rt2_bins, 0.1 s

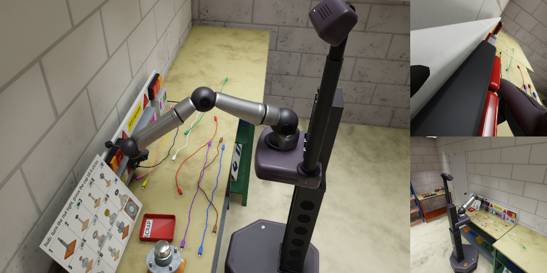R 690 137 923, 13 1 -99, 4 -100 0, 23, tips 14 28 124, 24 67 125, 7 66 125, -10 41 61, -21 39 55. Base. Camera 84 1267 2070, 19 -76 -62, -97 -24 0

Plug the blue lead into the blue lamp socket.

0 115 136 135 128 128 131 196 128 128 128 128 128 128 128 128 128 128 129 128 129 128 129 128 128 128
